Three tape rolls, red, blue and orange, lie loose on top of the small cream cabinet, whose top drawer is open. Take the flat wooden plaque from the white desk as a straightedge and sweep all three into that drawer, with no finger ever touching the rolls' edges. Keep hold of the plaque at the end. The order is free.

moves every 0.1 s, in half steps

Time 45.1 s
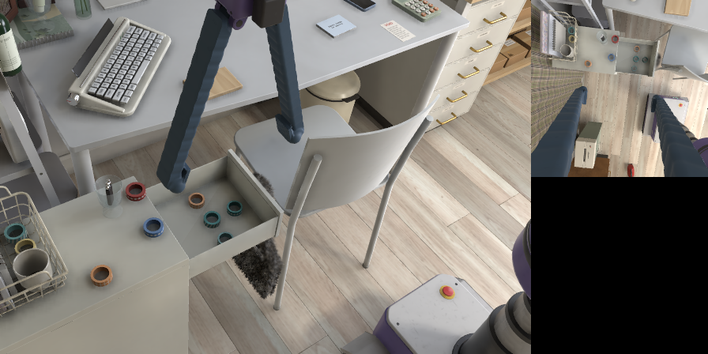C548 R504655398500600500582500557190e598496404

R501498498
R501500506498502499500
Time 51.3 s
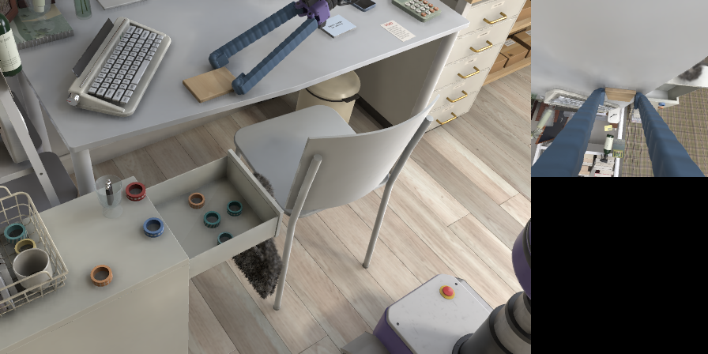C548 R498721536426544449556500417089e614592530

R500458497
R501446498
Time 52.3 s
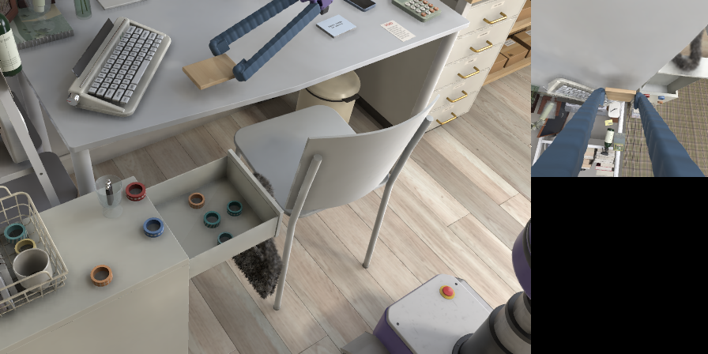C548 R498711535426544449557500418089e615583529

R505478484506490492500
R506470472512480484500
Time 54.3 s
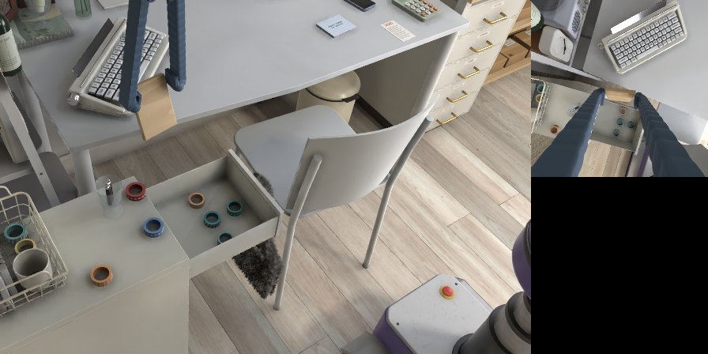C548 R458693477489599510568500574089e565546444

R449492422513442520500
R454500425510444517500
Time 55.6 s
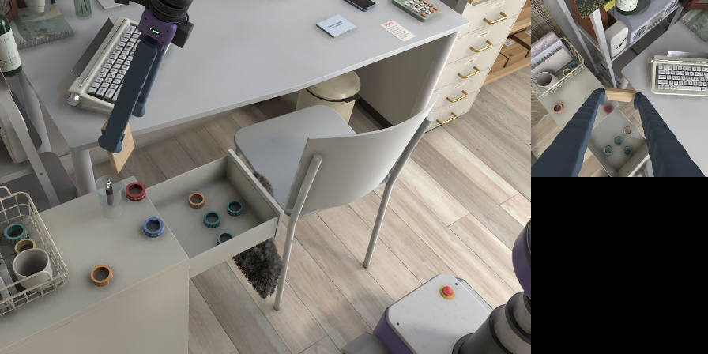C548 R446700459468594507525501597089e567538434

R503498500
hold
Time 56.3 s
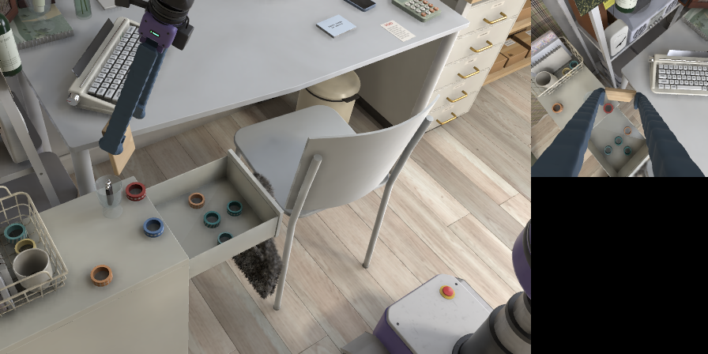C548 R446702458468594507525501597089e566539435

R501540496
R504538495
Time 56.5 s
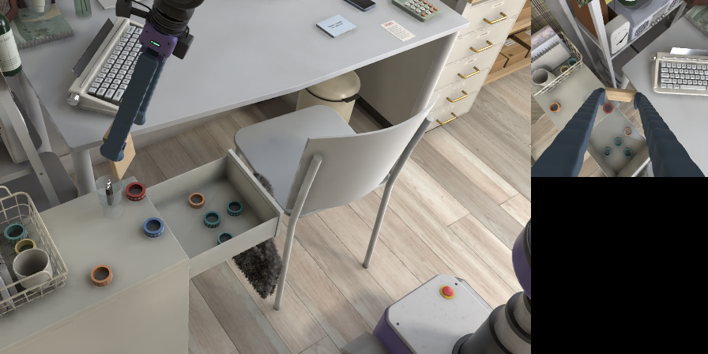C548 R446707458467594508524500597089e565542434

R509528492499498502500
R521512486500494500500
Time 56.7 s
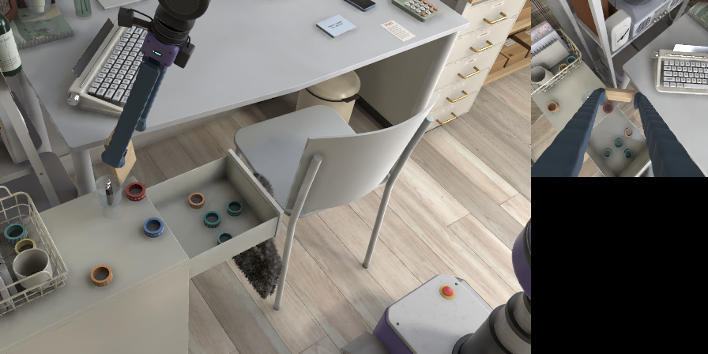C548 R447711457467594507523501597089e564543435

R533500480501492498500
R535494476500490497500
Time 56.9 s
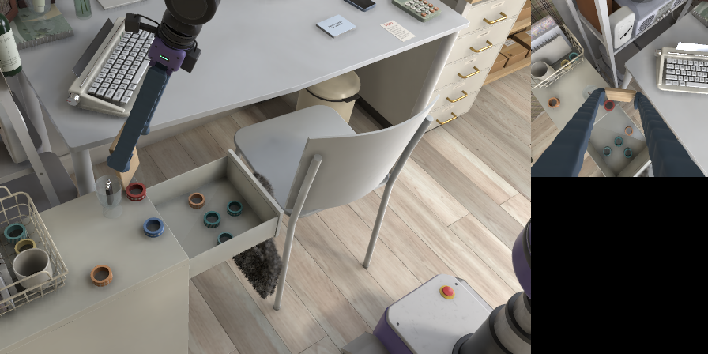C548 R450712456467594507520500598089e565541434

R535496476498490496500
R534498478499488494500
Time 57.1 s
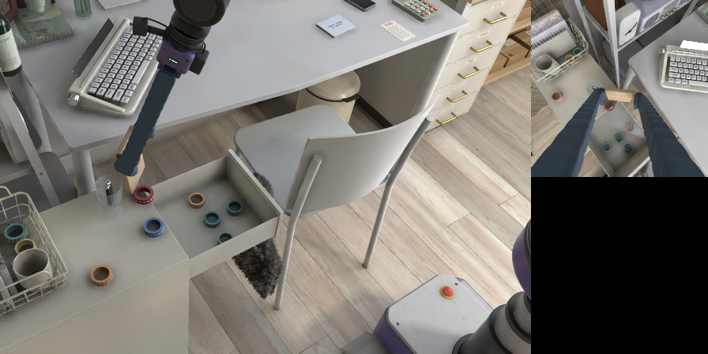C548 R454712453467594505517500599089e566538434

R531496478499484494500
R526494479498478493500
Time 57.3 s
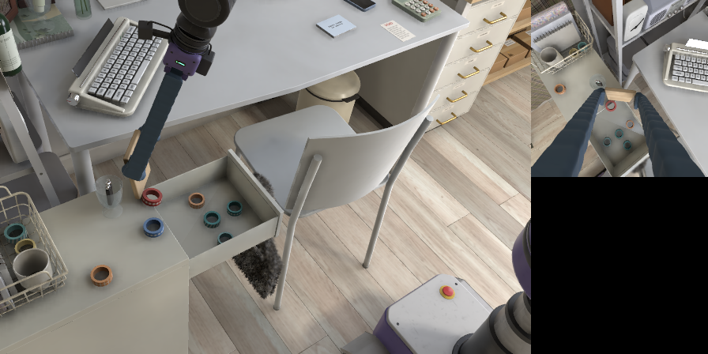C548 R457712451468595504511500599089e567536433

R519496482497474490500
R508500486499472484500
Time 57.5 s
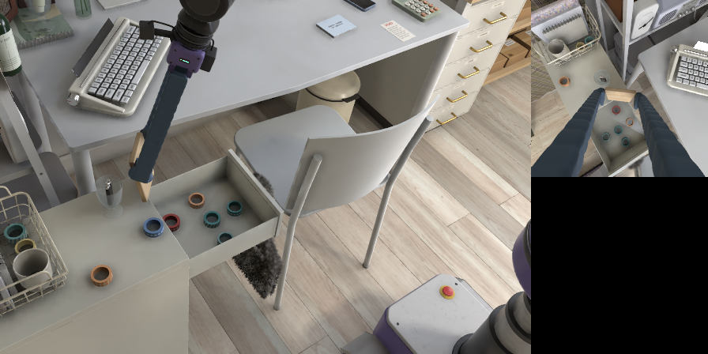C548 R459712449472596500501500600089e567537434

R501496486500472483500
R509482482501480488500
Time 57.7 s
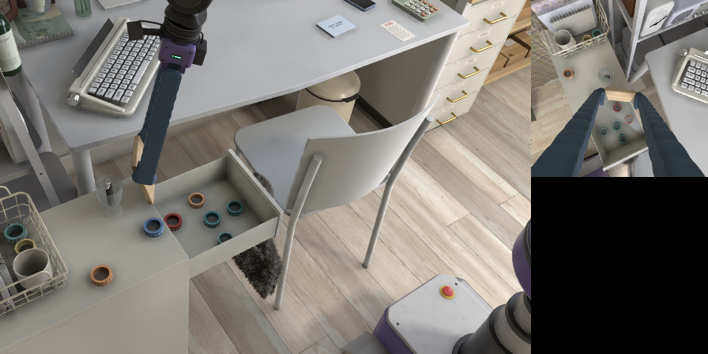C548 R459712447479598497491501600089e565541435

R521468476501490498500
R520446460501494506500
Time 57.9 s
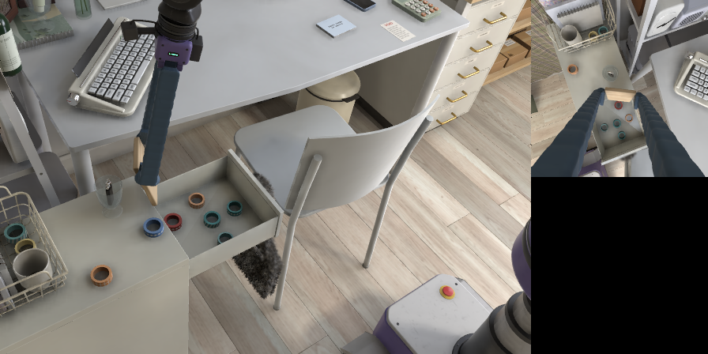C548 R461709445480598497486500599089e566538433

R509442444500492507500
R499462424498486506500
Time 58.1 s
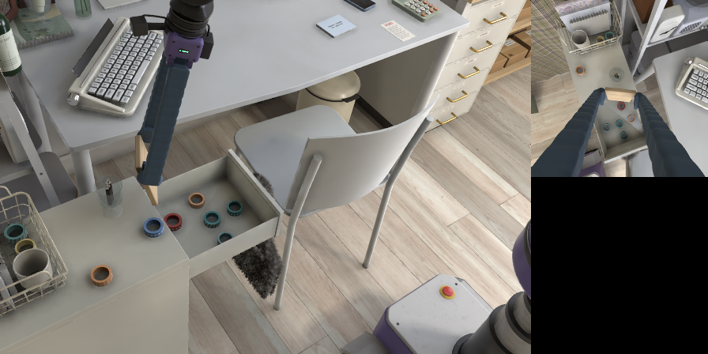C548 R463703439477597497484499599089e569531430

R494484405497482508500
R486496399496480512500
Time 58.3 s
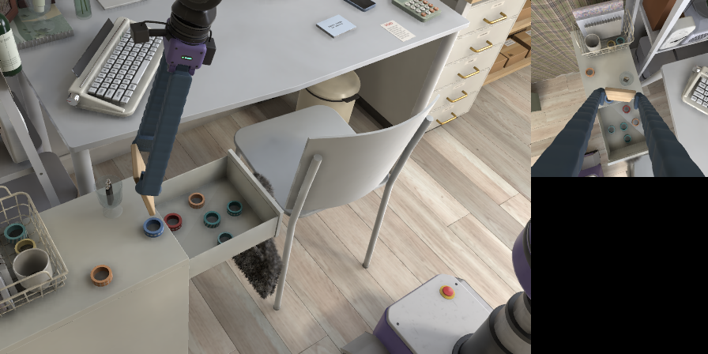C548 R462702430474597494477500597089e570529426

R481496403495478514500
R466492412493474512500
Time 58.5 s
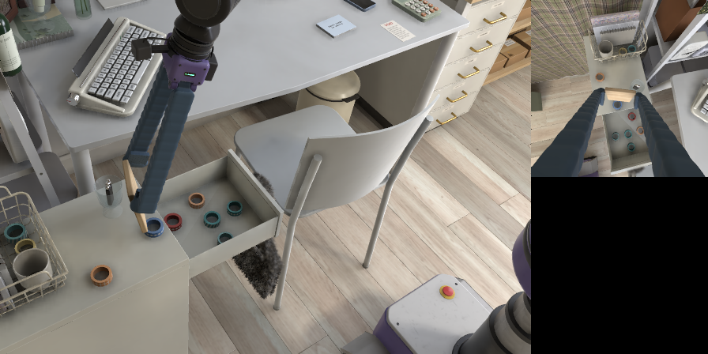C548 R460701419470595492469499595089e571528421

R453488420492474511500
R441486426493476510500
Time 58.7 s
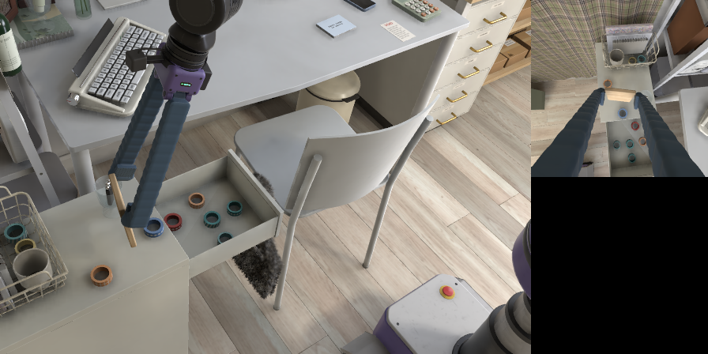C548 R455701410468594487460500592089e569529419

R437488428493476512500
R436492429494478511500
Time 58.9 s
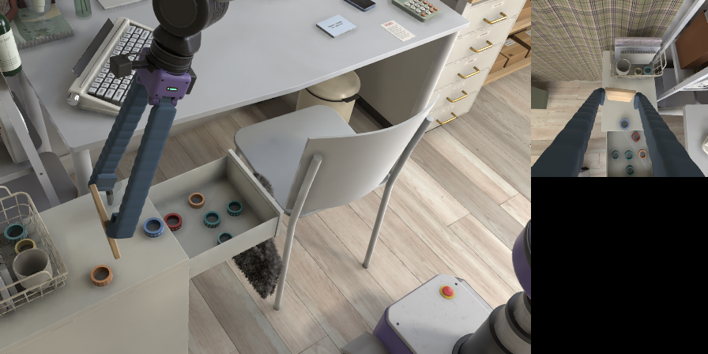C548 R449699402467593482452500588089e567533417

R441496436493482510500
R456500455494488508500
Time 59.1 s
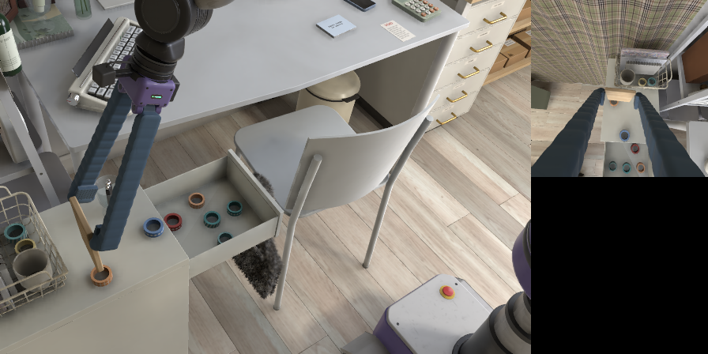C548 R442699395466592478446500584089e564538415

R472506471495494506500
R490504487
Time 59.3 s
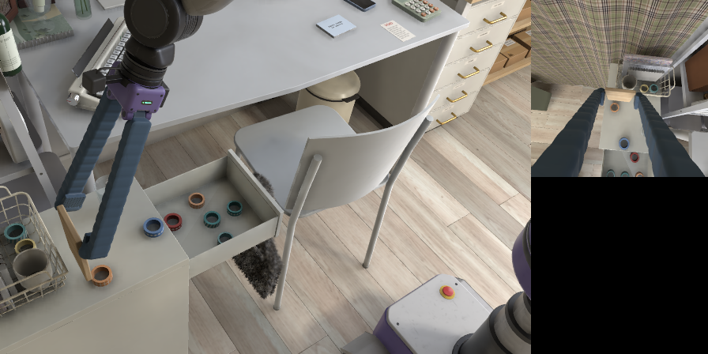C548 R439700392465591476444501583089e563541415

R498500496499498502500
hold
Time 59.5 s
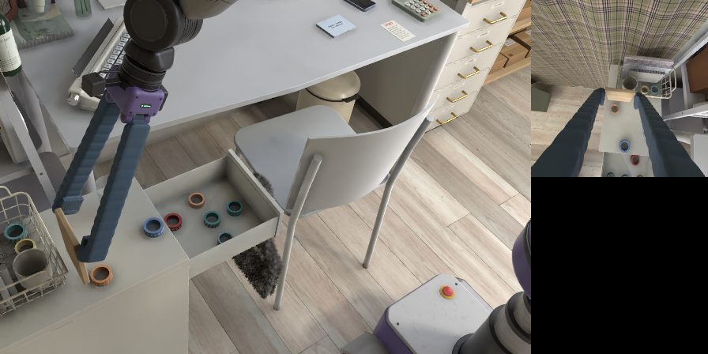C548 R439701391465590475444501583089e563541415

hold
R501506498
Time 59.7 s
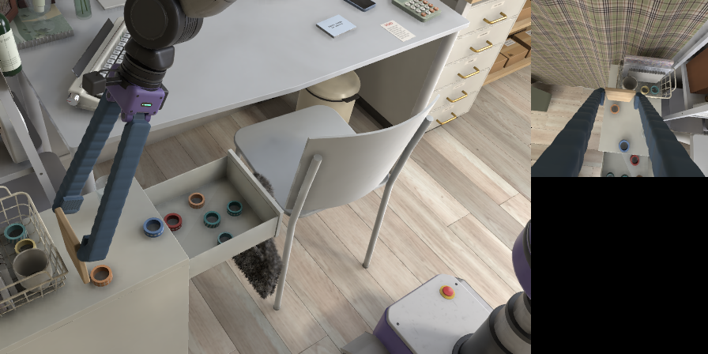C548 R439701391465590475443501582089e563541415

R501518498
R498534499
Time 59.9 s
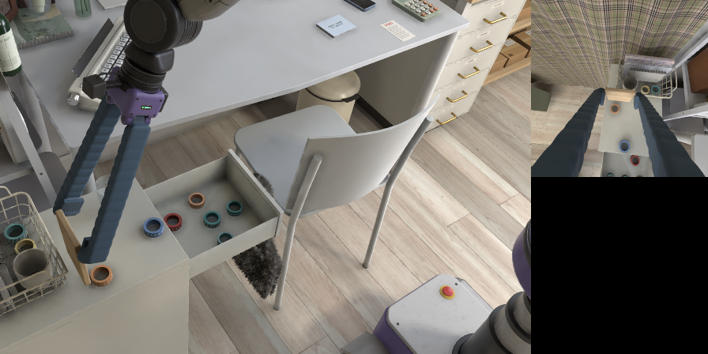C548 R439703391465590475443501582089e562542415

R500542500
R503540502
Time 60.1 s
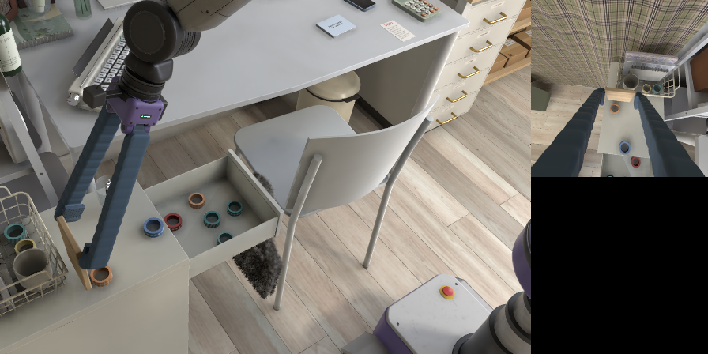C548 R438708391465590475443501582089e560546415

R511528508502498501500
R526512519502494497500
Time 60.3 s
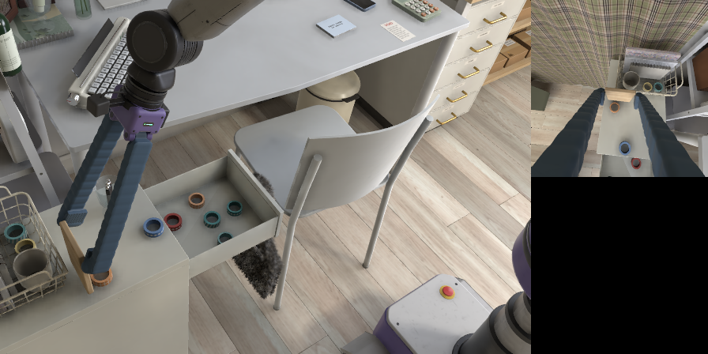C548 R439712392465590475443500582089e560547416

R537500528505490494500
R544494535506488492500
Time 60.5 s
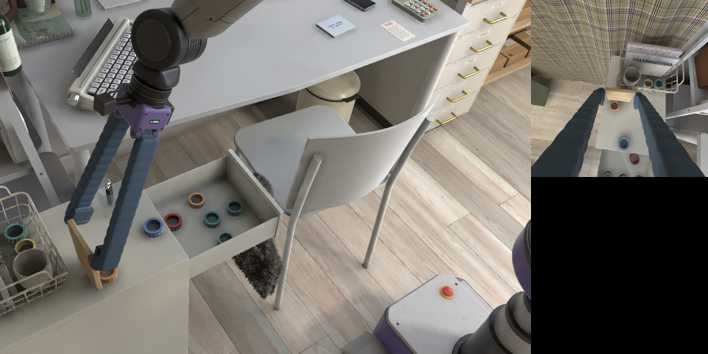C548 R443712395467591475440500580089e560546417

R545496536507488490500
R544496535507488490500
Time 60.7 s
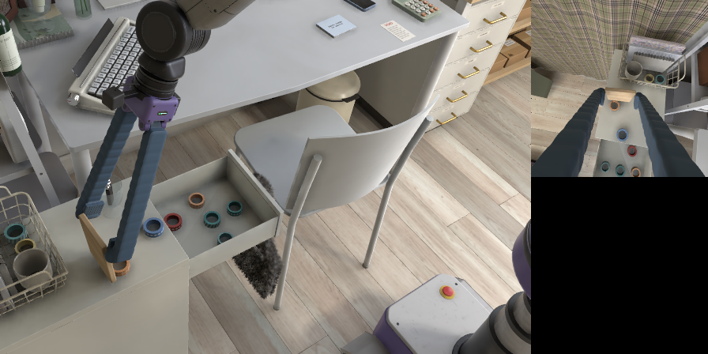C548 R448712399471593476436500577089e561545419

R542496537508488489500
R544494535508490489500
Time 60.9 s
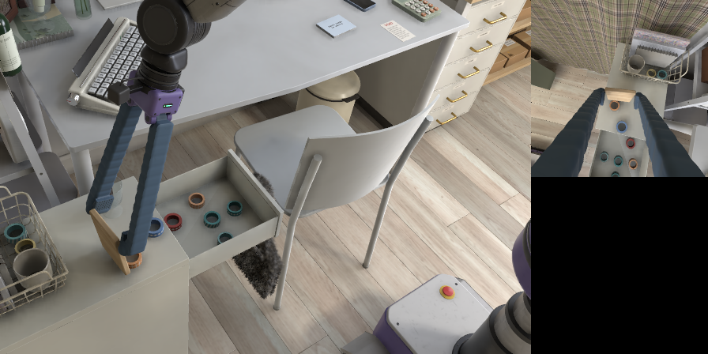C548 R452712403475594477433500574089e562544421

R542496534510492490500
R542498534510494490500
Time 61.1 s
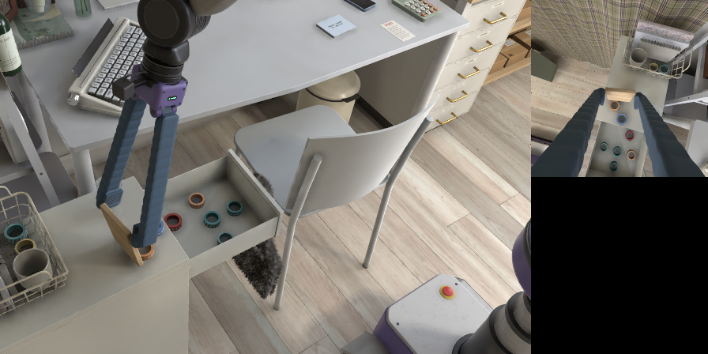C548 R457712407479596479431500572089e562543422

R542498531511494488500
R537496530510496490500
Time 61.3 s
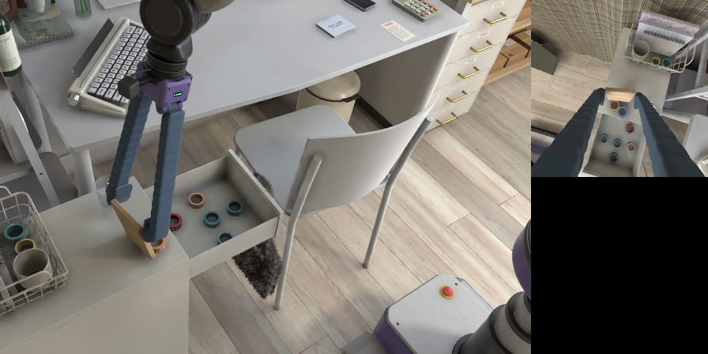C548 R461712411483597482429501571089e563542422

R535496526509498492500
R532496524506498495500
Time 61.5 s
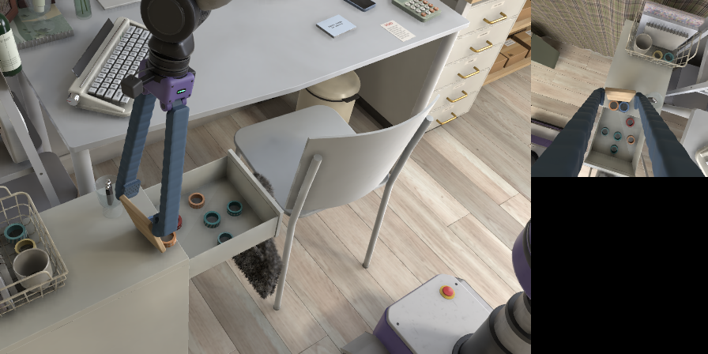C548 R465712414486598485429500570089e563541422

R529498524506498495500
R531496526
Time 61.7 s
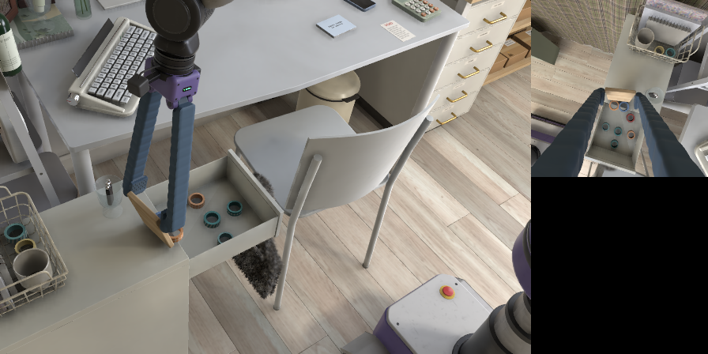C548 R468712417488598487428500569089e564539423

R531490526504500495500
R528466523
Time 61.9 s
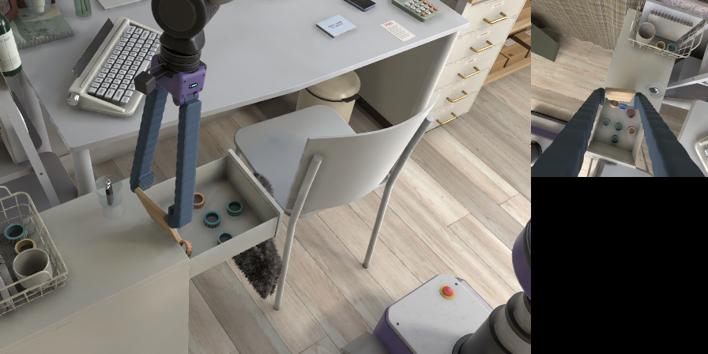C548 R471712420489599488428500569089e565538424

R521442518
R516420512
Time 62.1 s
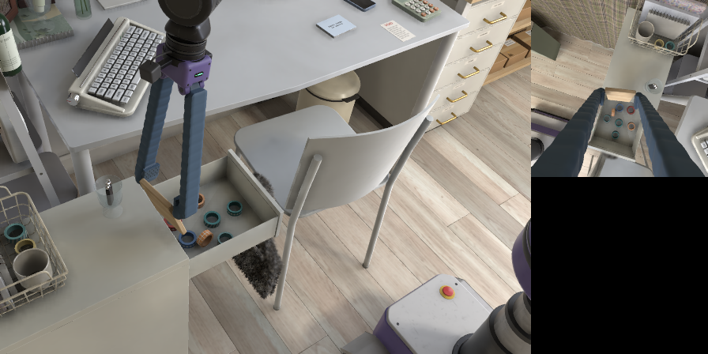C548 R473706422489599489428500570089e568533425

R509414504
R504428501
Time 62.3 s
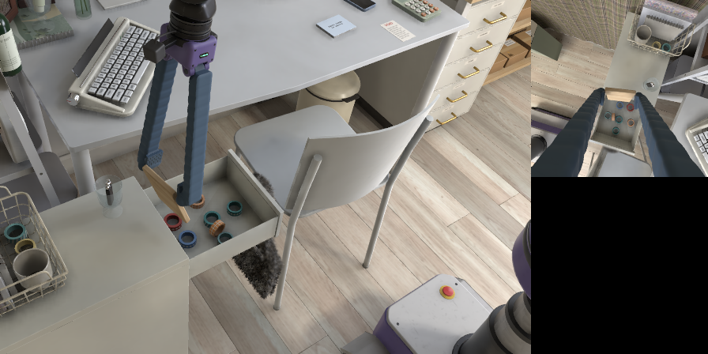C548 R474697423489599489428500570089e571527425

R501452498
R498476499
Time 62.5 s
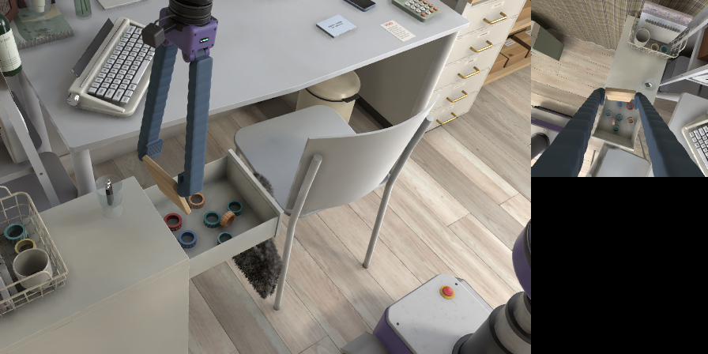C548 R474692423490599489428500570089e573525425

hold
hold
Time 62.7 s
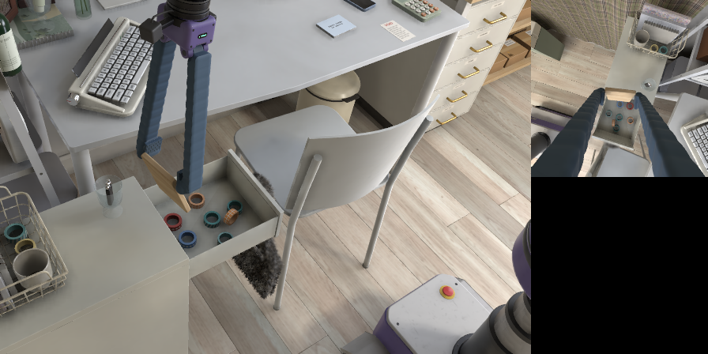C548 R474691423490599489428500569089e573524425

hold
hold
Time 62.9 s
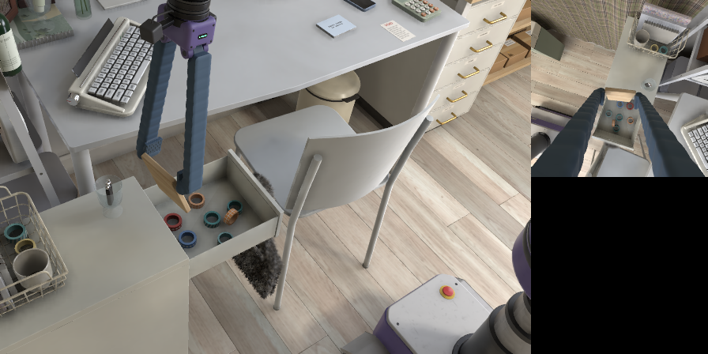C548 R474691423490599489428500569089e573524425

hold
hold
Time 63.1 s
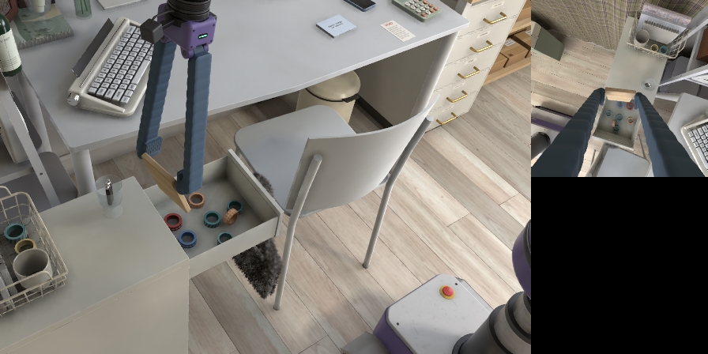C548 R474691423490599489428500569089e573524425

hold
hold
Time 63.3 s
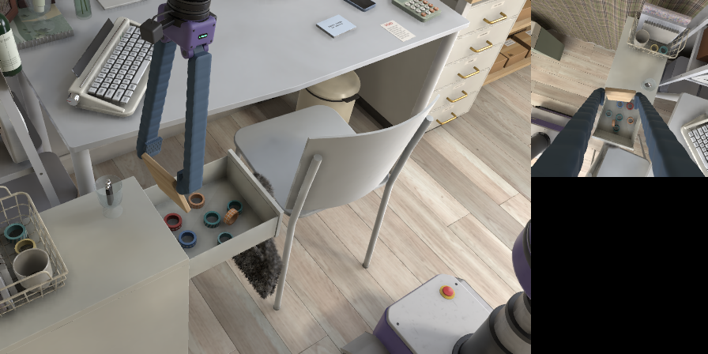C548 R474691423490599489428500569089e573524425

hold
hold
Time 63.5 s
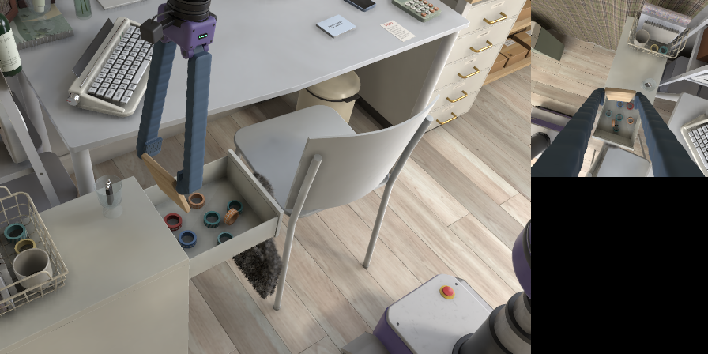C548 R474691423490599489428500569089e573524425

hold
hold
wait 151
done
